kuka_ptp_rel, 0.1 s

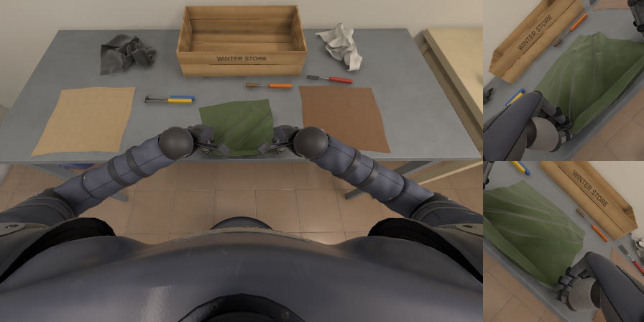R joints 21 40 -52 128 15 -84 53, 407 -122 25, -7 0 -100, 98 17 -7, 0, tips 15 41 125, 22 53 126, 4 52 126, -13 52 122, -29 55 110. L joints 23 39 -55 128 14 -84 54, 407 112 28, -5 0 -100, -98 19 5, 0, tips 15 -39 125, 23 -50 125, 4 -49 125, -12 -47 122, -28 -49 109. Torso joints 708. Base. Head 0 66. Camera 110 0 596, 41 0 -91, 0 -100 0

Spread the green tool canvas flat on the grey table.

R: GRIP(26.9)
R: SET_thumb({thumb_x -0.4, thumb_y -2.2, thumb_z -0.5})
R: SET_index({index_x -0.6, index_y 3.2, index_z 0.2})
R: SET_middle({middle_x 0.9, middle_y 6.4, middle_z -0.3})
R: SET_ring({ring_x 0.7, ring_y -2.3, ring_z -2.1})
L: GRIP(0.2)
